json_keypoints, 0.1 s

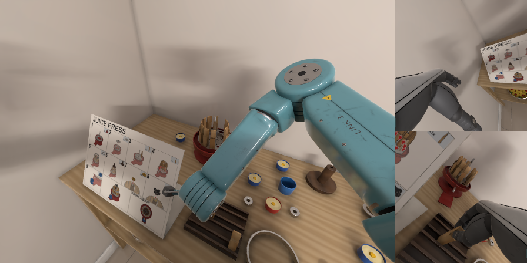R 364 -162 963, 0 0 -100, 67 -75 0, 4, tips 15 37 124, 21 56 125, 4 56 125. L 430 387 1268, 0 0 -100, -100 0 0, 96, tips 15 12 123, 21 -106 124, 4 -106 125. Base. Head -20 37. Camera 133 -30 1428, 75 -27 -60, -34 -94 0
{"right": {"points": [363.7, -162.0, 1083.0, 356.0, -153.4, 962.9, 371.8, -171.2, 963.0], "thumb": [15.3, 37.1, 123.7], "index": [20.6, 55.8, 124.9], "middle": [3.8, 56.0, 125.0]}, "left": {"points": [429.7, 386.9, 1387.5, 372.0, 386.7, 1267.4, 488.0, 386.7, 1267.7], "thumb": [15.2, 12.0, 123.1], "index": [21.2, -105.7, 124.2], "middle": [4.1, -106.2, 125.3]}, "base": [0.0, 0.0, 0.000], "head": [-0.350, 0.649]}

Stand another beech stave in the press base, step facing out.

{"right": {"points": [371.5, -171.2, 1114.9, 365.0, -163.8, 994.9, 378.8, -178.3, 994.9], "thumb": [16.2, 45.8, 120.7], "index": [20.2, 50.1, 122.8], "middle": [4.0, 53.4, 123.9]}, "left": {"points": [429.4, 386.8, 1387.9, 371.8, 386.6, 1267.8, 487.8, 386.6, 1268.1]}, "base": [-0.1, -0.1, 0.000], "head": [-0.348, 0.649]}
